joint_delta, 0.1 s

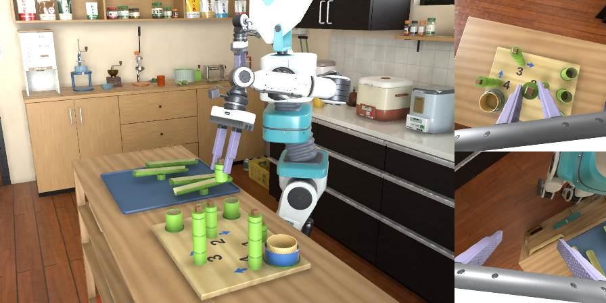R joints 146 63 -106 121 -51 106 -120, 299 -270 374, 0 0 -100, 0 100 0, 128. L joints 84 133 -74 105 -94 83 34, 156 706 247, 17 29 -94, 87 -49 0, 35. Torso joints 388. Base. Camera -137 1858 656, 22 -93 -29, -97 -23 -1

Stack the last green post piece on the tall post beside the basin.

R503497502495504504499500 L500513500416510497423492 T496 B500500500
